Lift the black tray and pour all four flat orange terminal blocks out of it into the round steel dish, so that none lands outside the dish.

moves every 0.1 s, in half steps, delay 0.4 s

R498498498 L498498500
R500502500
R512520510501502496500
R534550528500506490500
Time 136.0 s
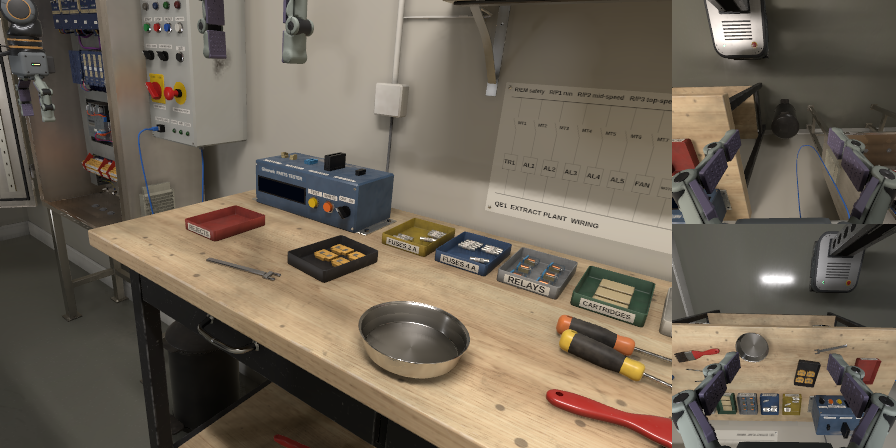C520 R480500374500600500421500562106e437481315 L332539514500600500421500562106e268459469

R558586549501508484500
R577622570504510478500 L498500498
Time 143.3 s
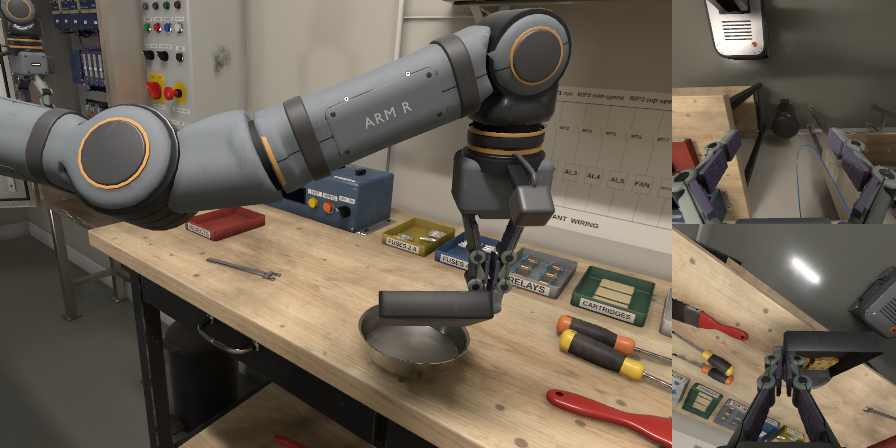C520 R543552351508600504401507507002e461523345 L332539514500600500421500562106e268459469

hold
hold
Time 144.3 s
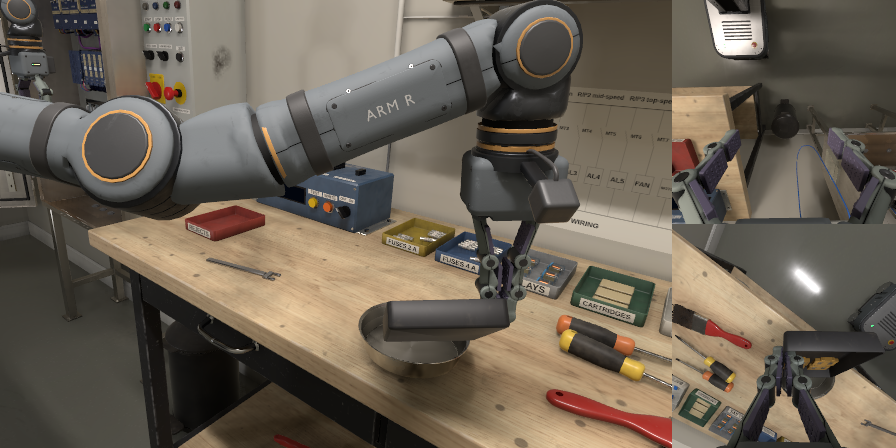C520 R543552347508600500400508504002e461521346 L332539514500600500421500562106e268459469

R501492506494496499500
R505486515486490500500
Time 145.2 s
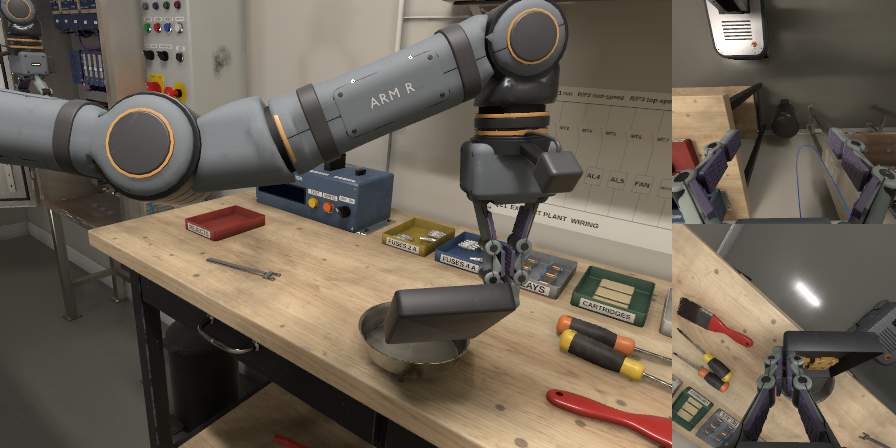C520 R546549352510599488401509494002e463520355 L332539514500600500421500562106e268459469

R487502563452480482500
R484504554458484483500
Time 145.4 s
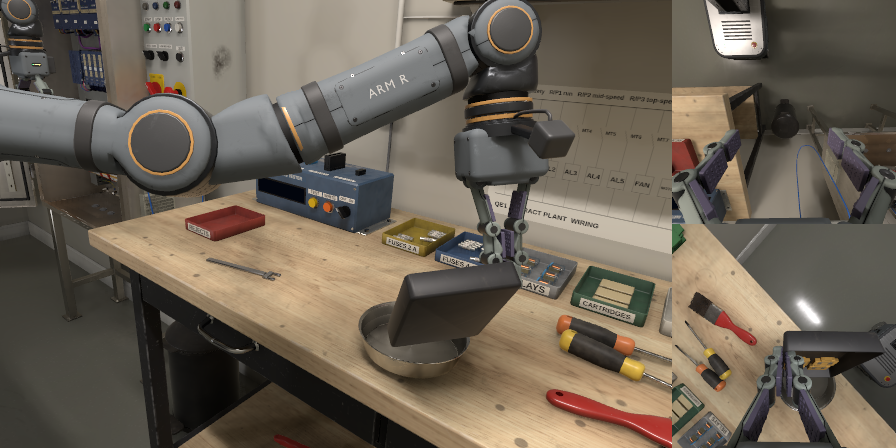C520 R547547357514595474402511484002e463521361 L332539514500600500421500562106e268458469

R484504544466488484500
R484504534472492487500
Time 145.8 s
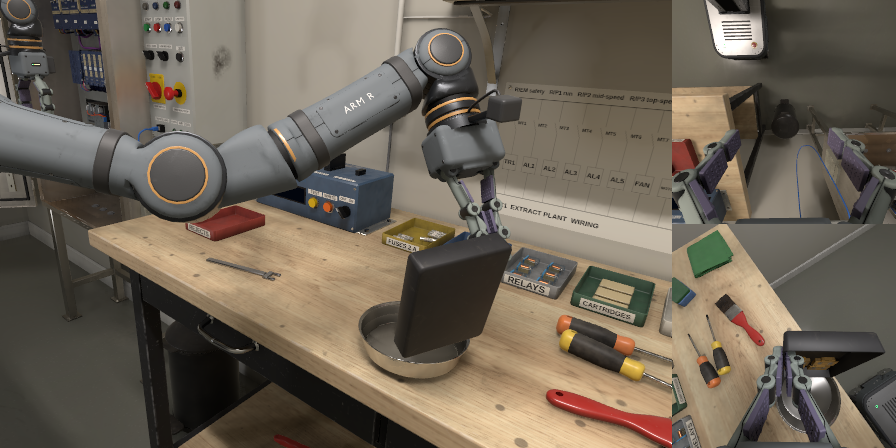C520 R547546369529581449407512466002e461533370 L332539514500600500421500562106e268459469

R485502528476494488500
R485502528476496488500
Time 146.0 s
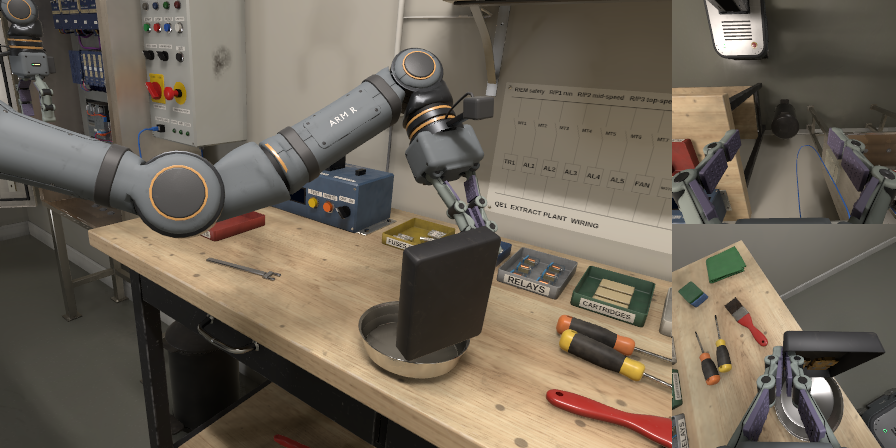C520 R546547373536573441409513461002e459538373 L332539514500600500421500562106e268459469

R483502527476496488500
R483502527474496487500
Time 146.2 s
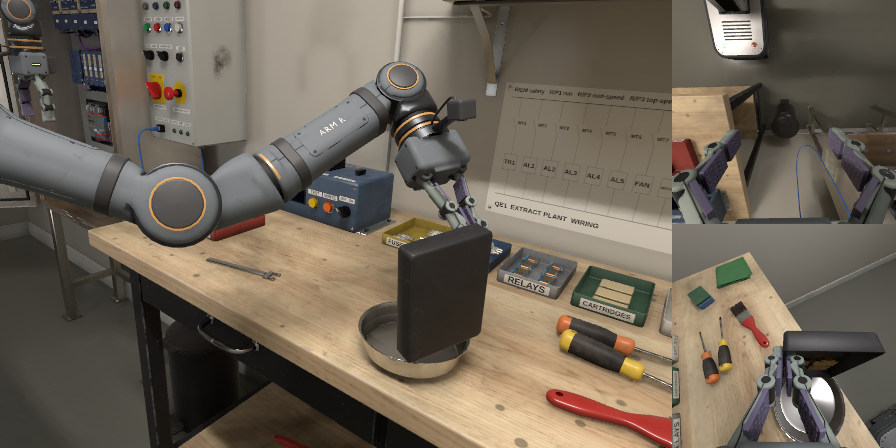C520 R545547376540566437410513458002e457541374 L332539514500600500421500562106e268459469

R481504527474496485500
R481506525476498488500
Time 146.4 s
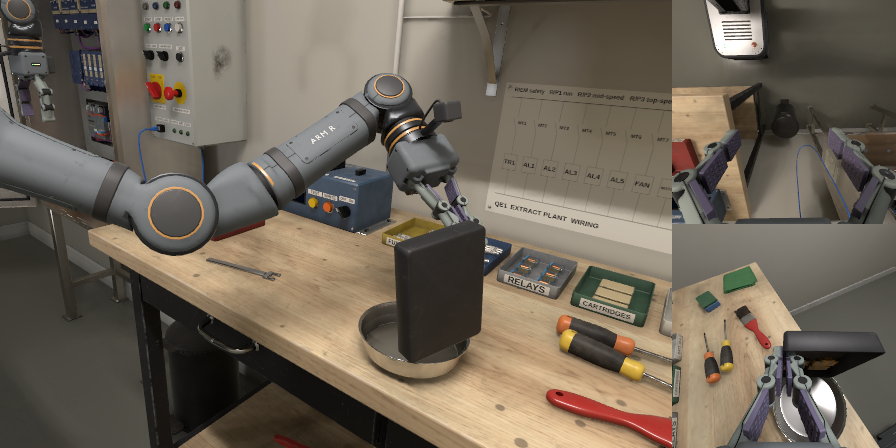C520 R544548379544560433412514455002e455545376 L332539514500600500421500562106e268459469

R484506522480498488500
R490504512487500492500
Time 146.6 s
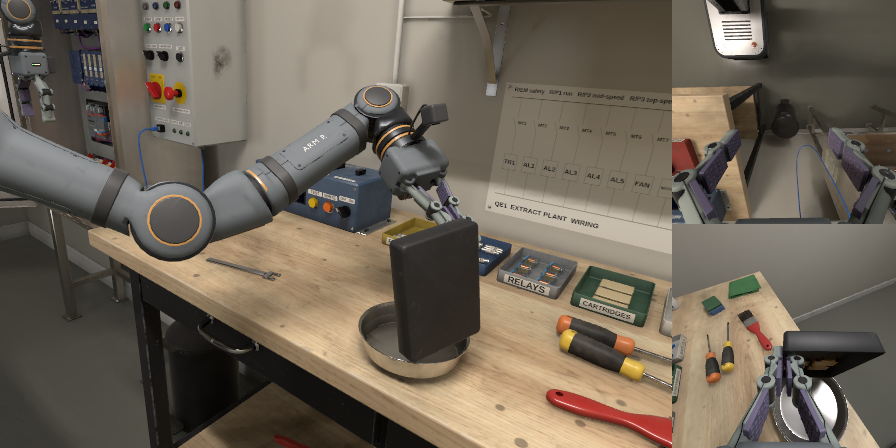C520 R542548381547553429413513453002e453547378 L332539514500600500421500562106e268459469

hold
R498498498498500500500
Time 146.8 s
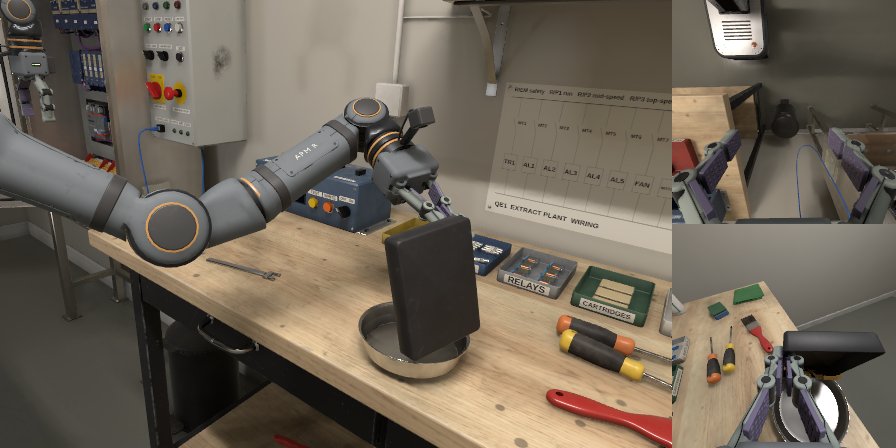C520 R541549384550545426414513450002e451550380 L332539514500600500421500562106e268459469

R498498498
hold
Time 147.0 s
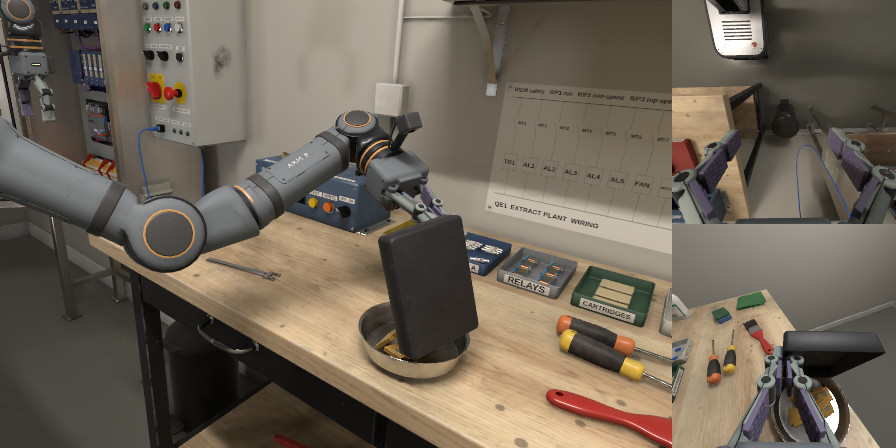C520 R540549386552538423415513449002e449553382 L332539514500600500421500562106e268459469

R499496496502500500500
R504490487511500506500
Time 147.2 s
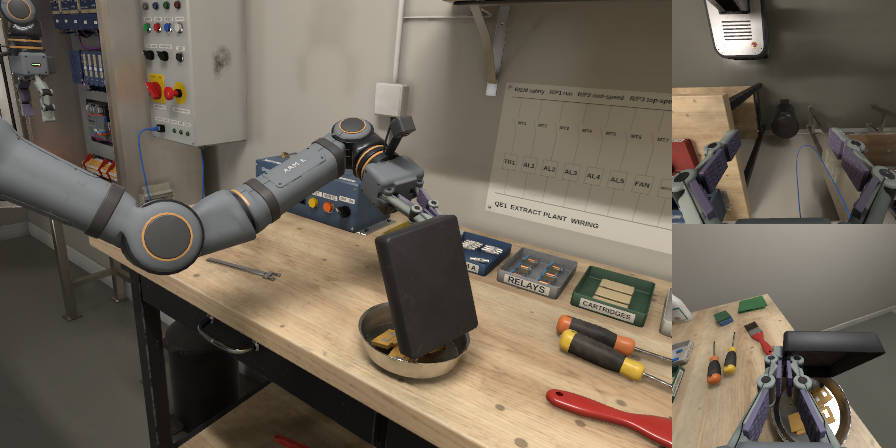C520 R539550387552535422415513449002e448554383 L332539514500600500421500562106e268459469

R513482470524502512500
R525474448543506522500
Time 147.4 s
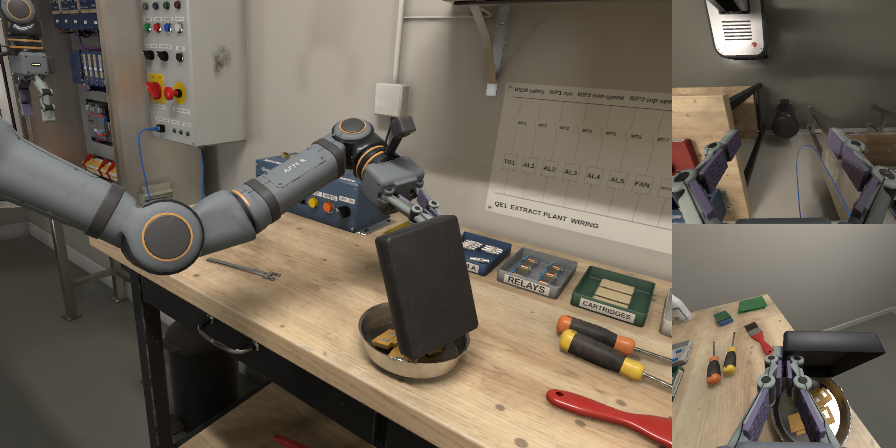C520 R539550387552535422415513449002e448554383 L332539514500600500421500562106e268459469

R530468430556510528500
R532470418564514529500
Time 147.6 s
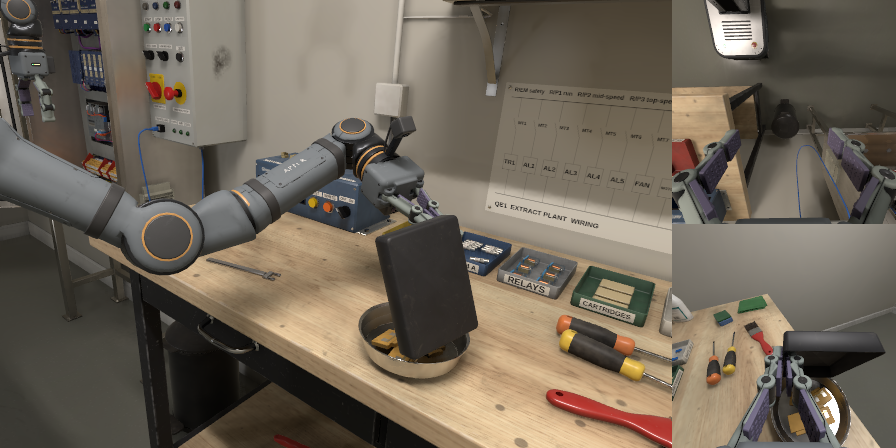C520 R539550387552535422415513449002e448554383 L332539514500600500421500562106e268459469

R527478413568516530500
R519492412569520526500
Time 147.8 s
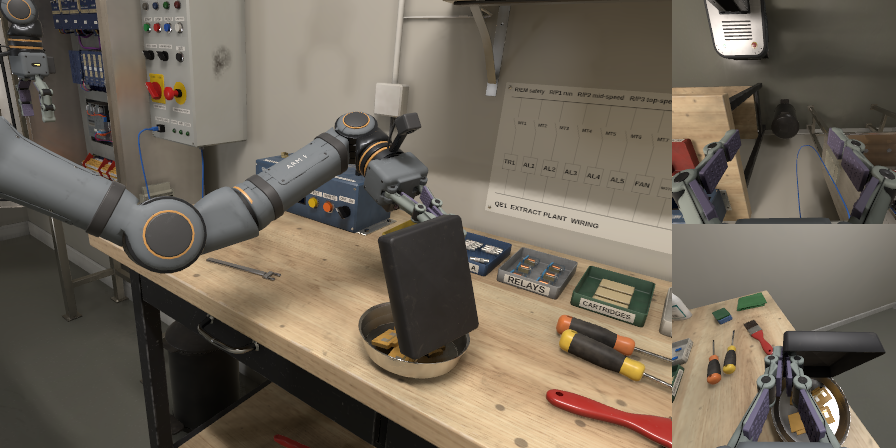C520 R540549385551541424415513449002e450552381 L332539515500600500421500562106e268459469

R509502414567524524500
R496512416565528522500
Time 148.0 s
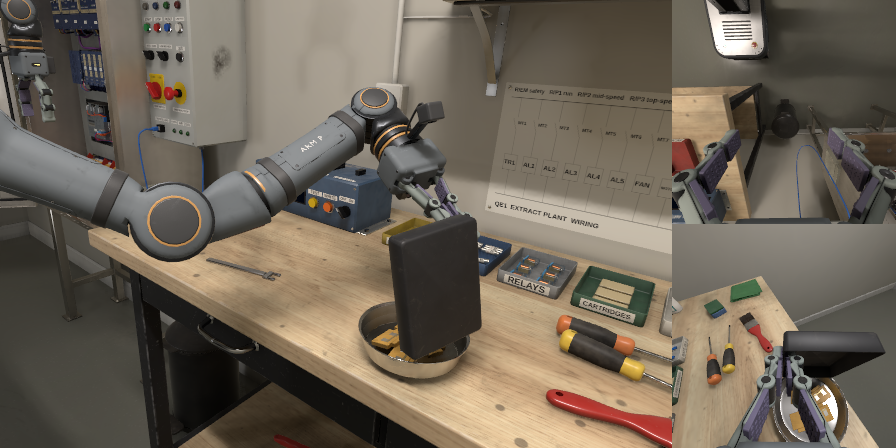C520 R543547379545556431412514454002e455545377 L332539515500600500421500562106e268459469

R487520421566532518500
R478526427561534513500
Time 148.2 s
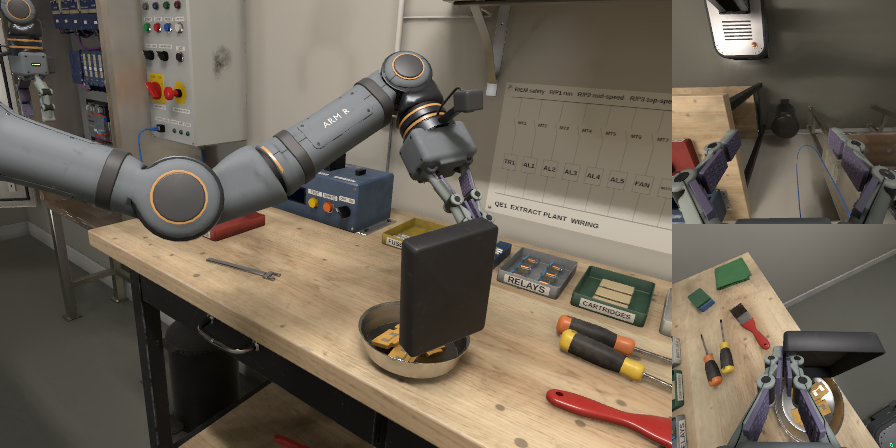C520 R546545372535573442409514462002e459536372 L332539514500600500421500562106e268459469

R473528443555532510500
R468524486544530506500
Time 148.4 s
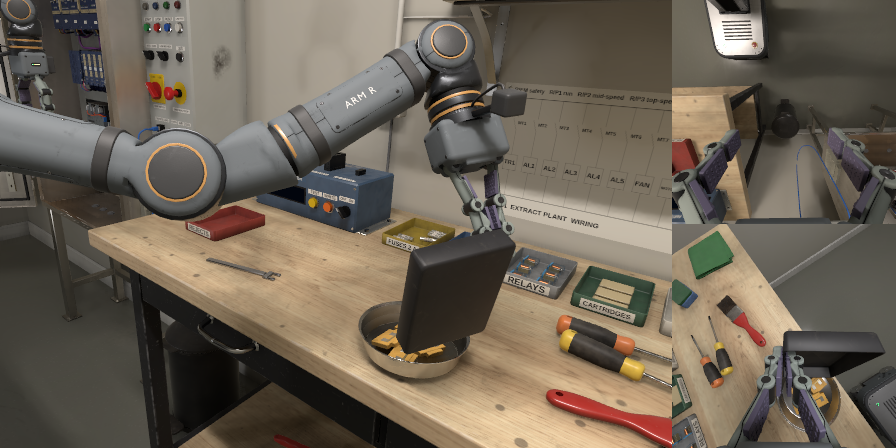C520 R548545364525587457405513471002e462528367 L332539514500600500421500562106e268459469

R468522535538528505500
R464520589530528501500
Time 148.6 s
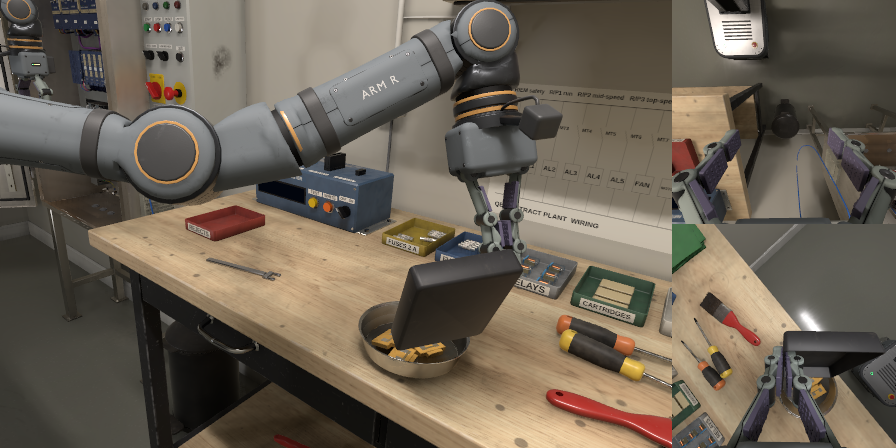C520 R547547357516595473402512483002e463522360 L332539514500600500421500562106e268459469

R463520621530528501500
R457522641531528499500
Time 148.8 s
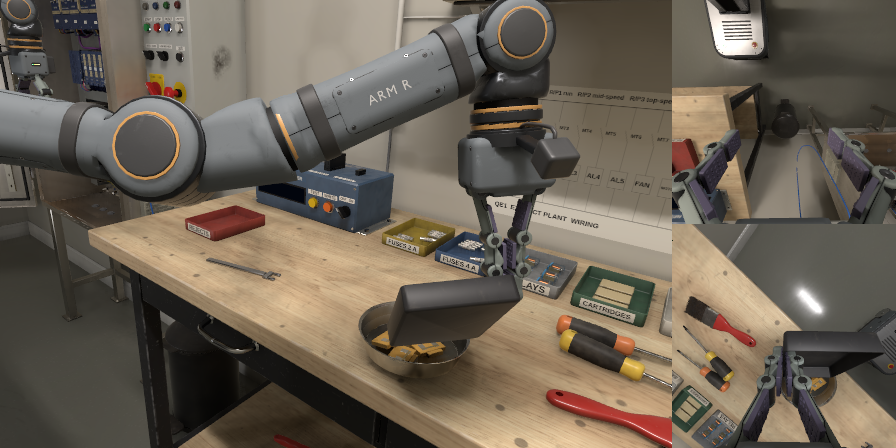C520 R546550351511599489401511496002e463521353 L332539514500600500421500562106e268459469

R455524642531530497500
R449526643531530497500
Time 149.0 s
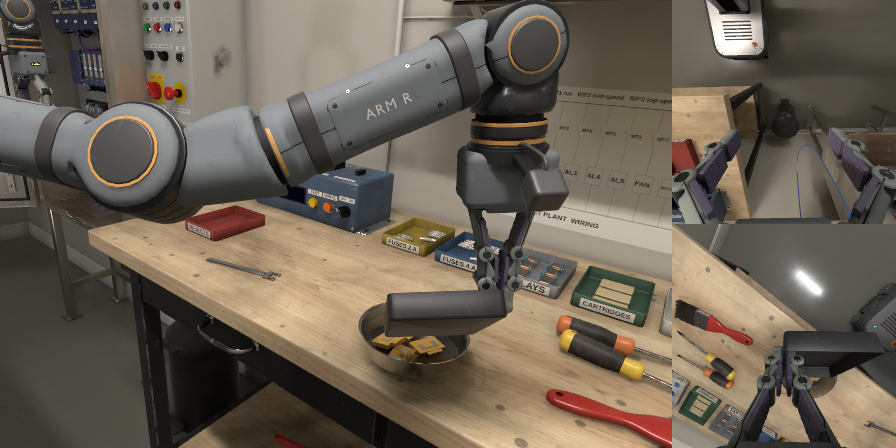C520 R543552352510600500401510506002e461523347 L332539514500600500421500562106e268459469

R445528643531530495500
R441528640532530493500
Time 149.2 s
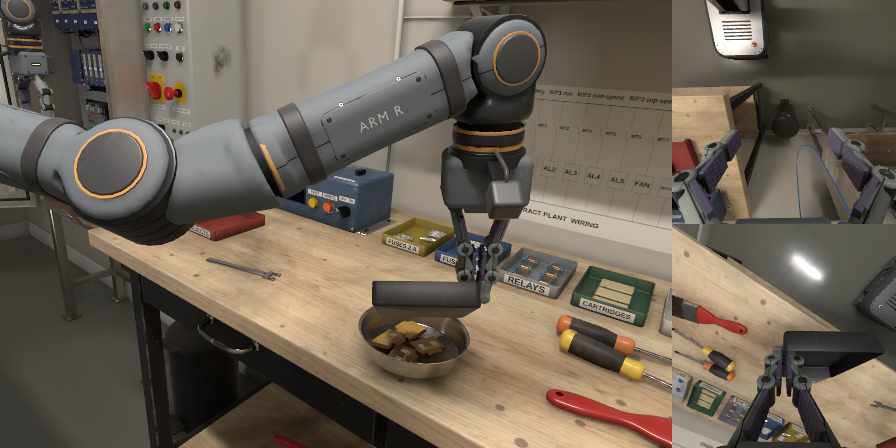C520 R540554362510599507402509516002e460526344 L332539514500600500421500562106e268459469

R438530637532530491500
R432532634532530491500
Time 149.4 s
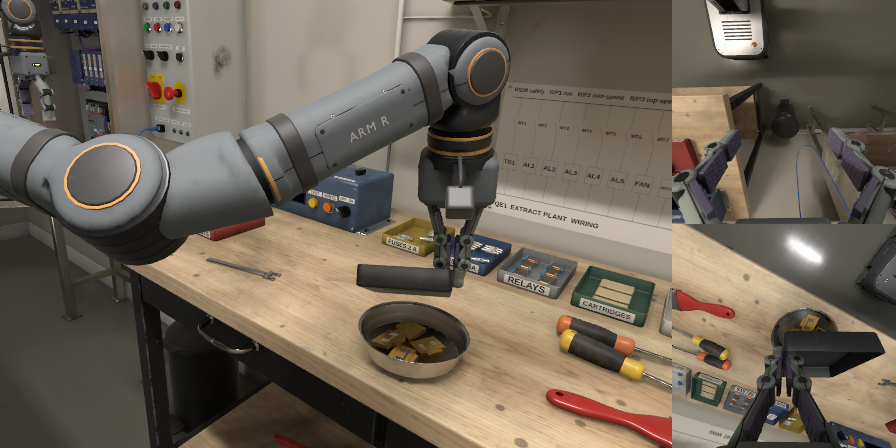C520 R537556374513598515404508526002e458529341 L332539515500600500421500562106e268458469

R426536631530528491500
R423540627528528489500
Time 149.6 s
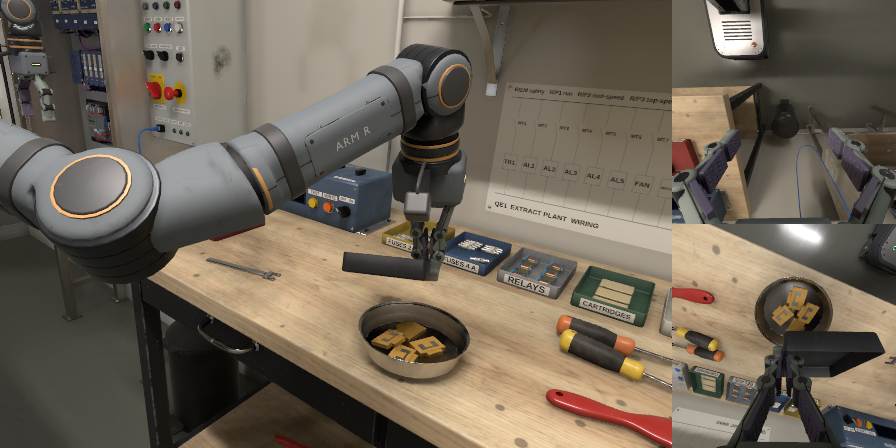C520 R533559387516596522407507536002e456531338 L332539514500600500421500562106e268458469

R421546624529528487500
R425554617527526486500
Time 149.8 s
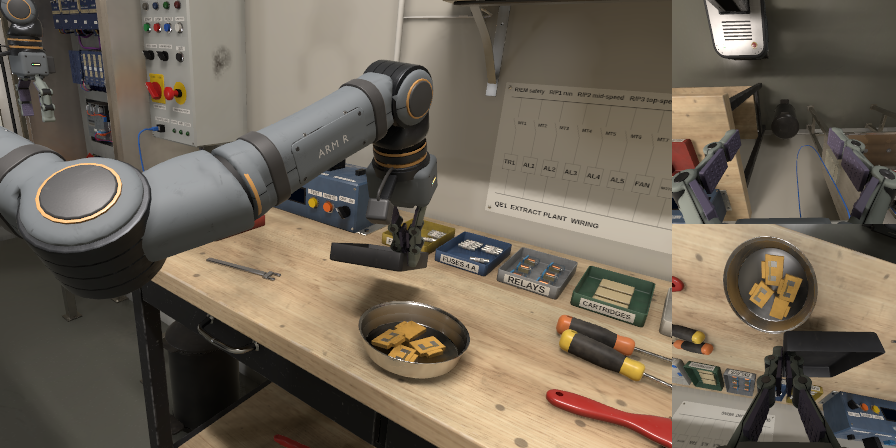C520 R528561399521594528411506545002e455533335 L332539514500600500421500562106e268458469

R429564605523524486500
R446572578518518489500
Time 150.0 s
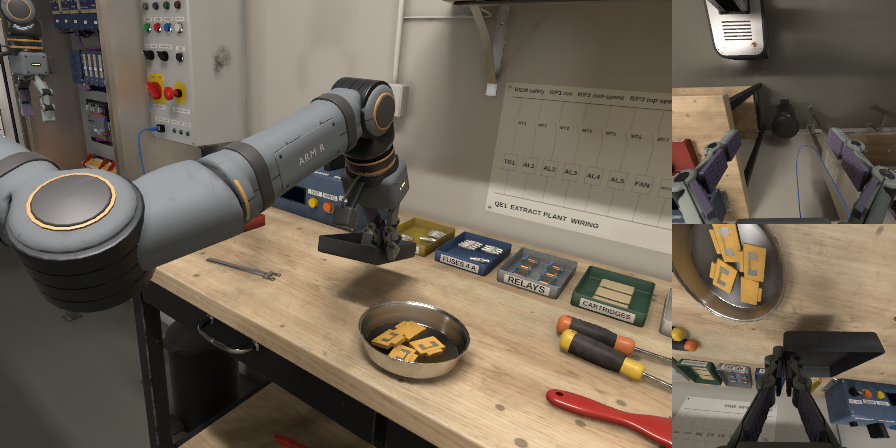C520 R522565410527590534416504554002e453535333 L332539514500600500421500562106e268458469

R463576548512512492500
R482562519
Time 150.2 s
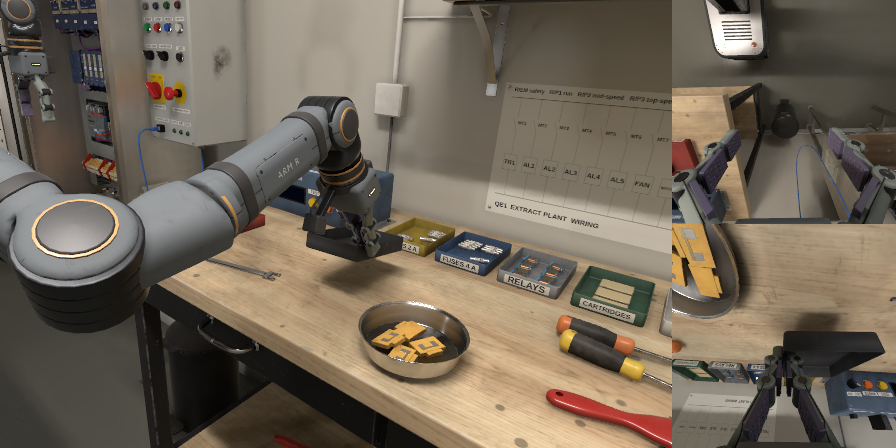C520 R516569421534586538421503562002e451542335 L332539514500600500421500562106e268458469

R491542505
R498518498
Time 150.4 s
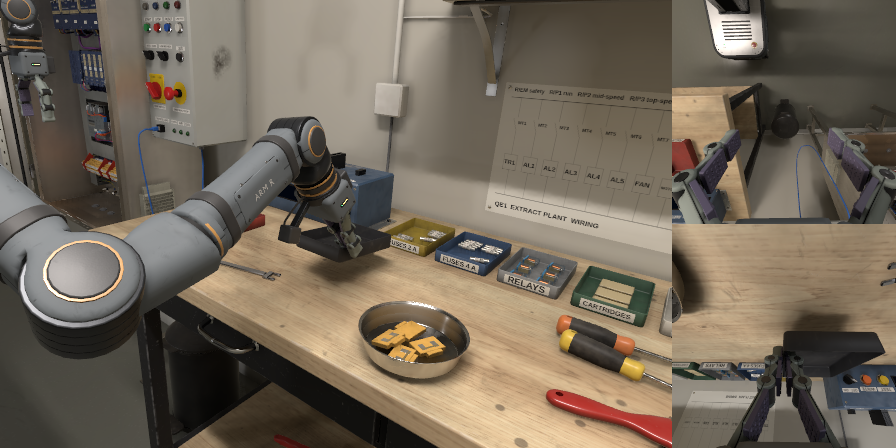C520 R509575431540582542427501568002e447553341 L332539514500600500421500562106e268458469

R498506498500500500517
hold
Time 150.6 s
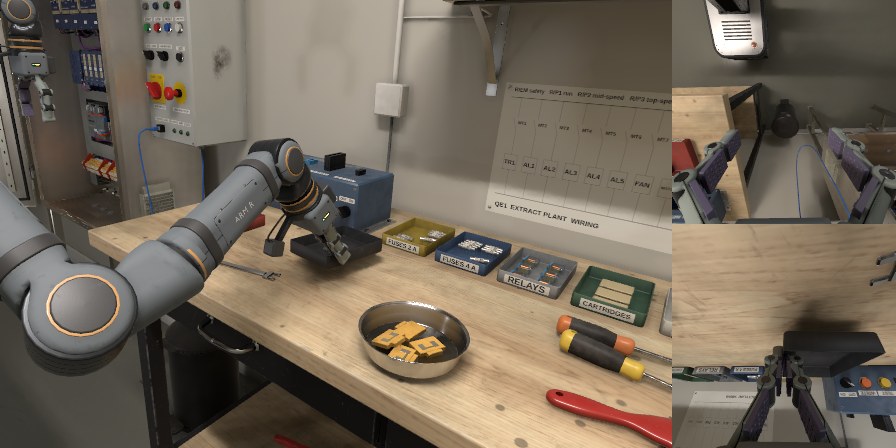C520 R506581436545579543430501571002e441562345 L332539515500600500421500562106e268458469

hold
hold
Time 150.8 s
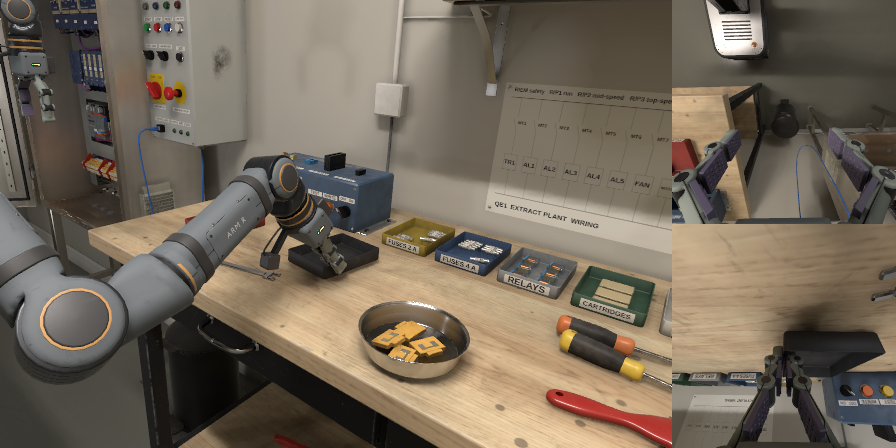C520 R505586437545578543430501572002e439565346 L332539514500600500421500562106e268459469

hold
hold
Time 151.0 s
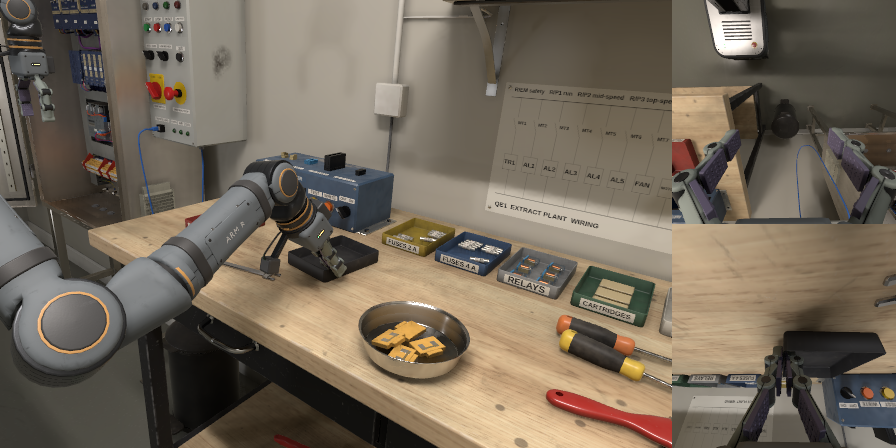C520 R505587437545578544430500572002e438565346 L332539514500600500421500562106e268459469

hold
hold
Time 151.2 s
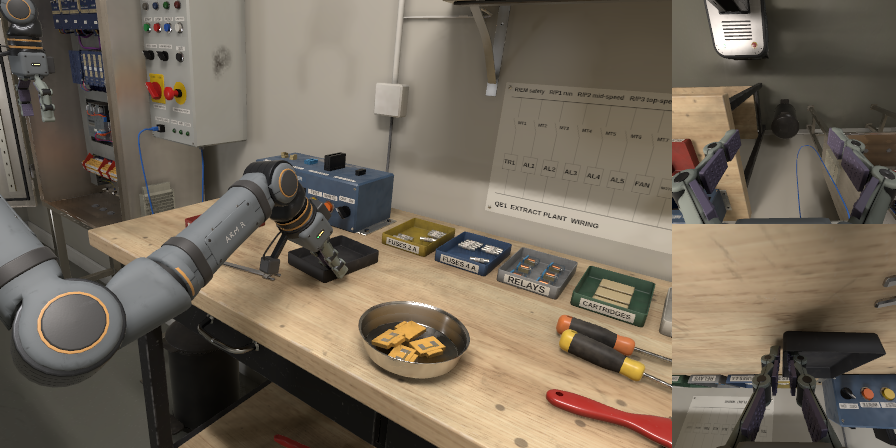C520 R505587437545578543430501572015e438565346 L332539514500600500421500562106e268459469

hold
hold
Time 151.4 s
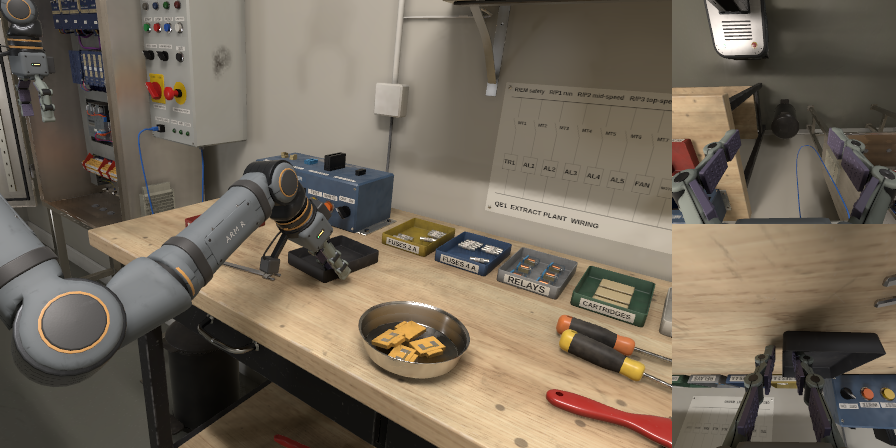C520 R505587437545578543430501572023e438565346 L332539514500600500421500562106e268459469

R501498496
R503498496
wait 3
R496480497
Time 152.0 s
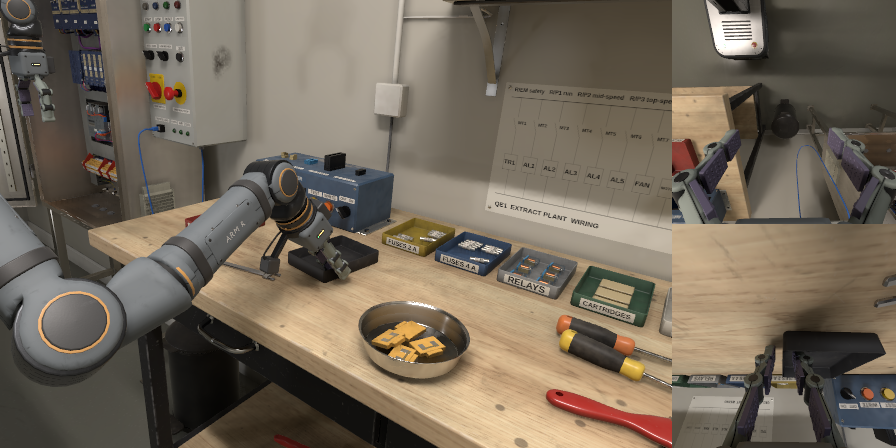C520 R505587437545578543430501572023e438565346 L332539514500600500421500562106e268459469

R493458495500500500540
R490434490500500500540
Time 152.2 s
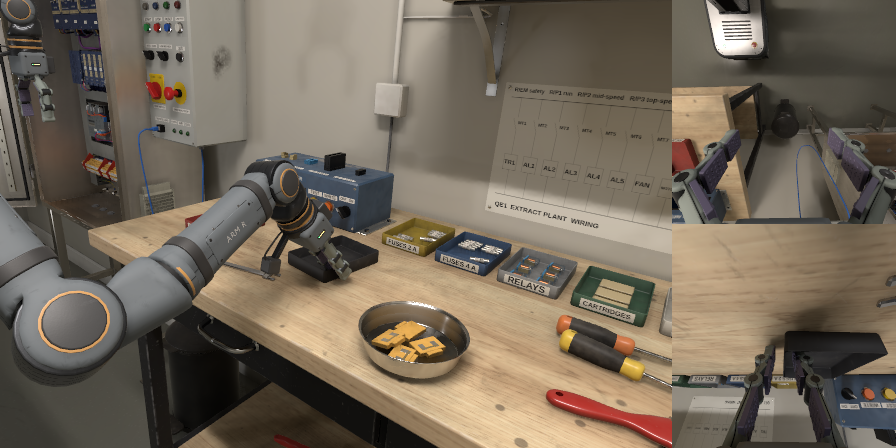C520 R505587437545578543430501572023e438565346 L332539514500600500421500562106e268459469

R485420483500500500540
R481412478500500500540
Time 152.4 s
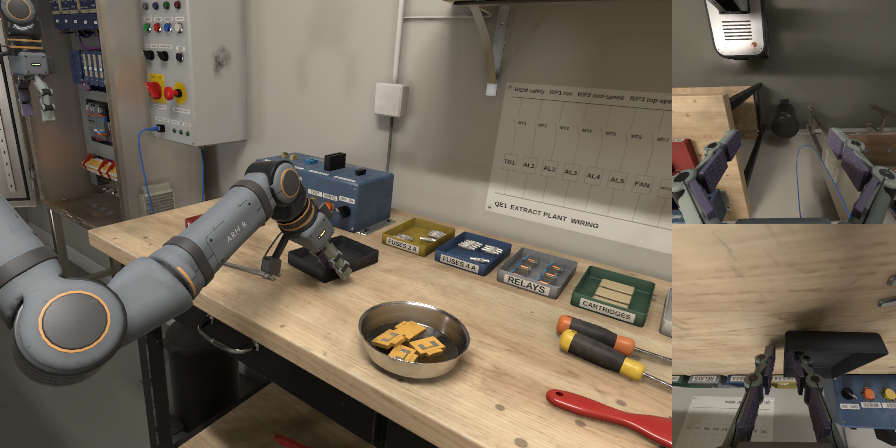C520 R505587437545578543430501572023e438565346 L332539514500600500421500562106e268459469

R477412478500500500540
R477424478500500500540
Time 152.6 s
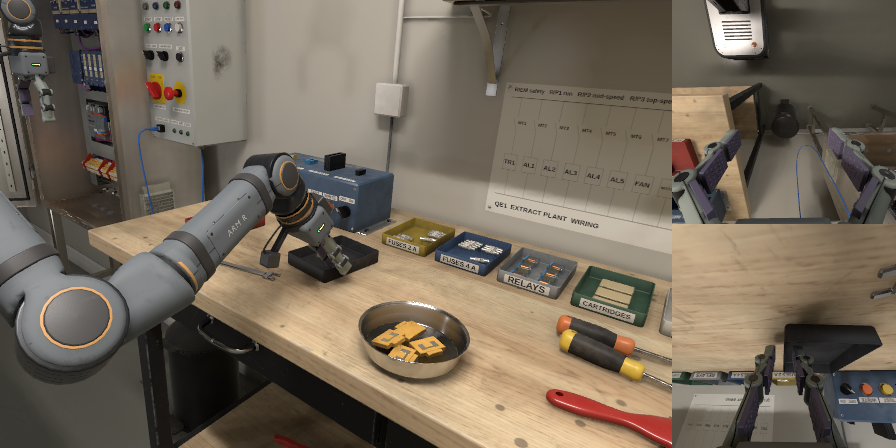C520 R505583437545578543430501572024e440564345 L332539514500600500421500562106e268459469

R479440480500500500540
R486464485500500500529
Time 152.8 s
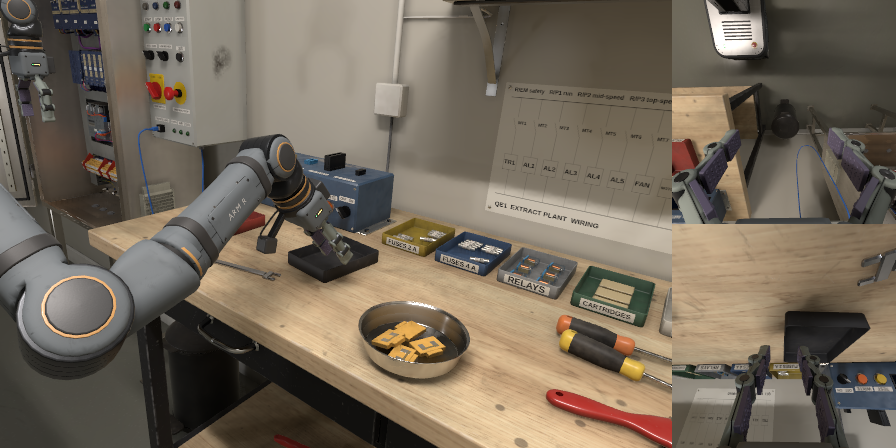C520 R504576435545578543431501572043e442560343 L332539514500600500421500562106e268459469

hold
hold
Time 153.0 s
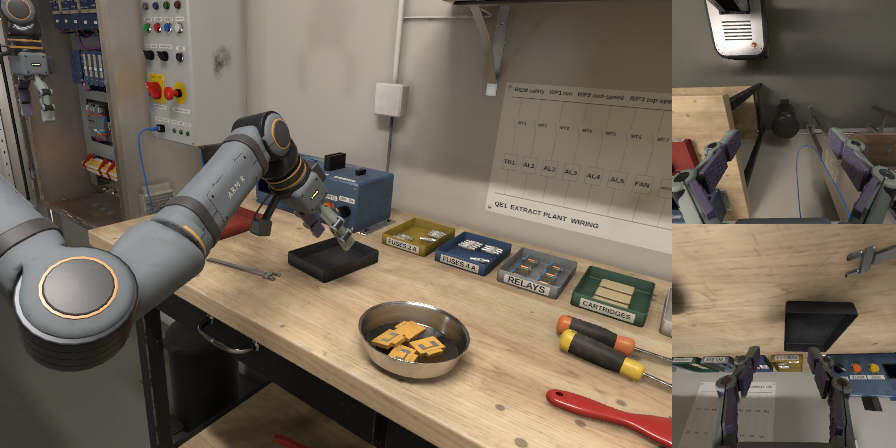C520 R502568433546578543431501572071e446554339 L332539514500600500421500562106e268459469

hold
R498498498
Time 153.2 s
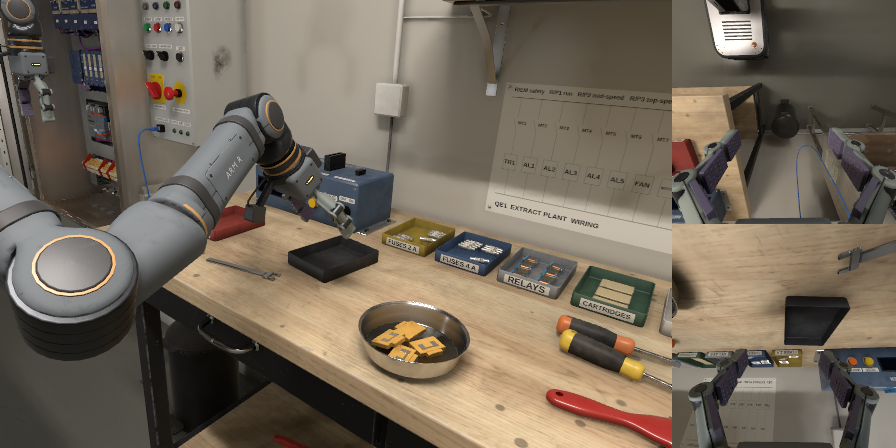C520 R500564432546578543431501572098e448548336 L332539514500600500421500562106e268459469

hold
hold
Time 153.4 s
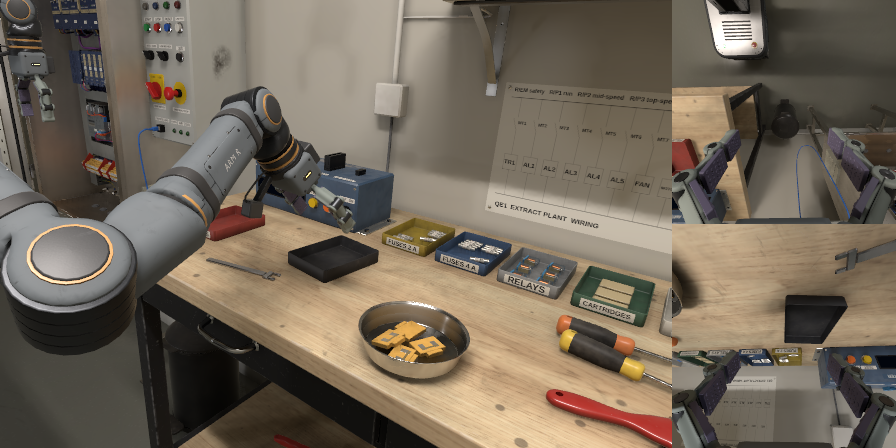C520 R500562431546578543431501572106e449545334 L332539514500600500421500562106e268459469

hold
hold
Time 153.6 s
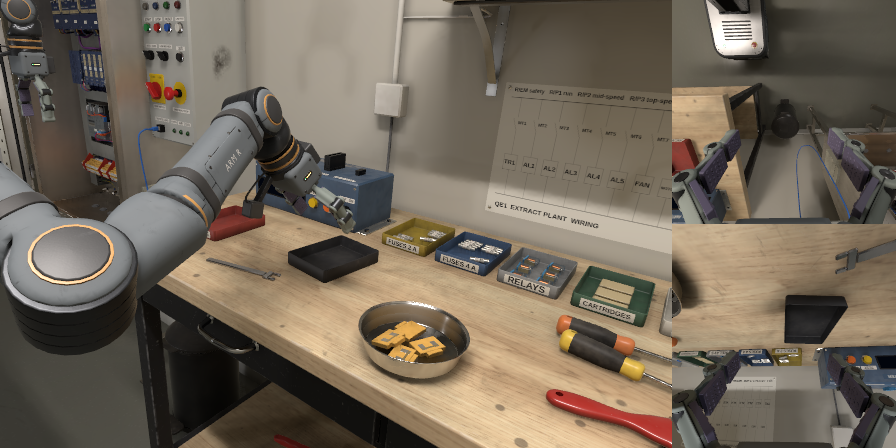C520 R500563432546578543431501572106e449545334 L332539514500600500421500562106e268458469

hold
hold
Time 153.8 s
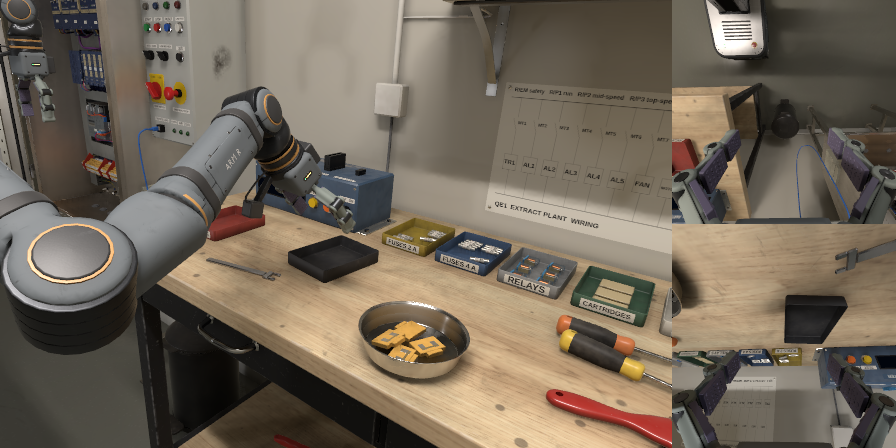C520 R500563431546578543431501572106e449545334 L332539514500600500421500562106e268458469

hold
hold
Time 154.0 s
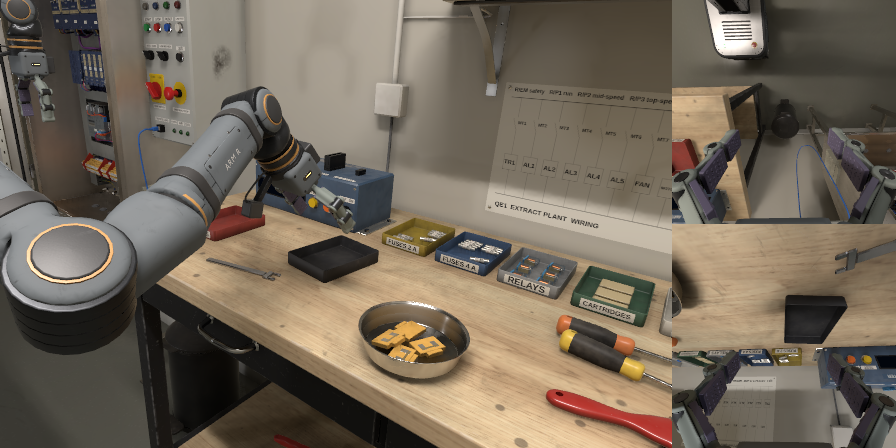C520 R500563431546578543431501572106e449545334 L332539514500600500421500562106e268459469

hold
hold
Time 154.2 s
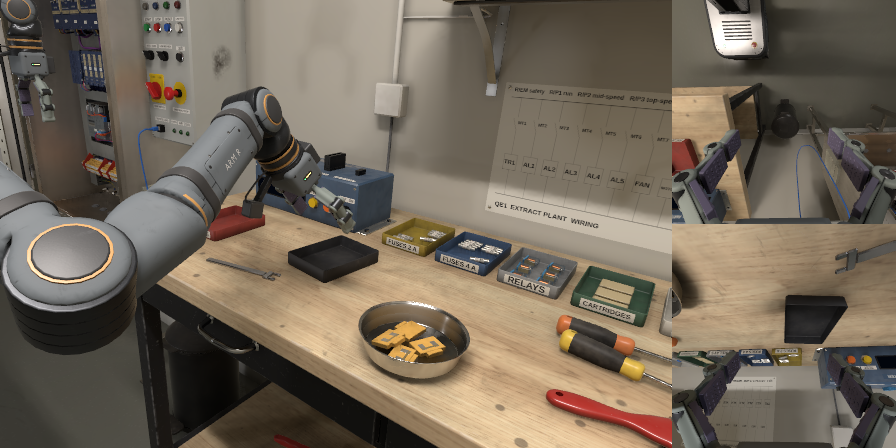C520 R500563431546578543431501572106e449545334 L332539514500600500421500562106e268459469

hold
hold
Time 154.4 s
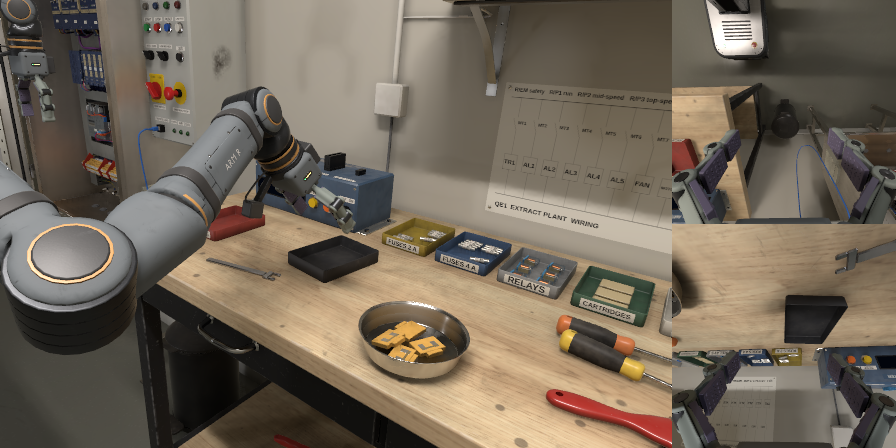C520 R500563431546578543431501572106e449545334 L332539514500600500421500562106e268459469

done
